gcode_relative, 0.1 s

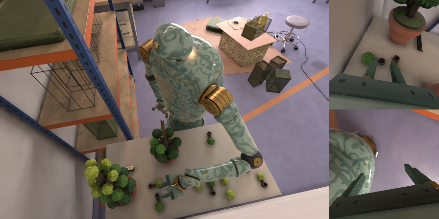R 27 -284 341, 0 1 -100, -1 -100 -1, 110. L 496 309 780, 66 -31 -69, -43 -90 0, 35. Base. Camera 524 439 1715, -33 -45 -83, -76 65 -5

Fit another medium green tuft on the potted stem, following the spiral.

T2 G91 G1 X8.0 Y-3.7 Z-10.4 A0.0 B0.0 C0.0 S31.2
